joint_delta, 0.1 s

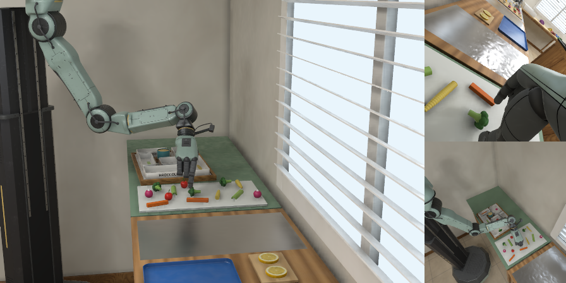R joints -25 24 78 -37 -94 74, 656 142 71, 0 -1 -100, 58 -82 0, 38, tips 20 16 149, 19 94 150, 8 53 89, -13 49 80. Torso joints 767. Base. Camera 1891 -1482 743, -56 79 -25, 82 57 0

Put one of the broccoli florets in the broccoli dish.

R499503491502508506496t500505500i500495500m500500499r500500500 B500500500
